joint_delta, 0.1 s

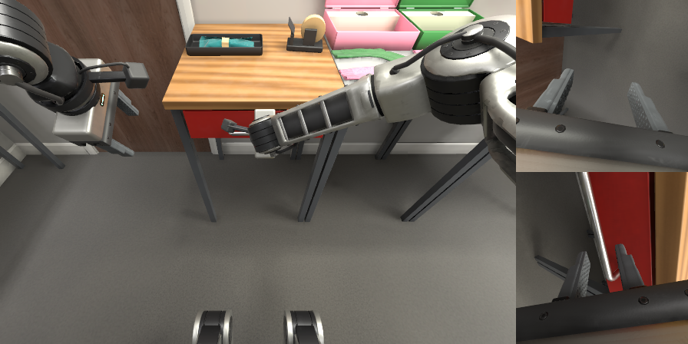R joints 89 5 -128 79 -144 54 20, 593 -14 735, 74 1 -67, 67 1 74, 34. L joints 122 61 -122 128 -104 68 -21, 430 238 891, 43 0 -90, -90 -1 -43, 70. Torso joints 306. Base. Head 0 52. Camera 115 0 1172, 62 0 -79, 0 -100 0

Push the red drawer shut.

R516511505540501523509500 B500500500
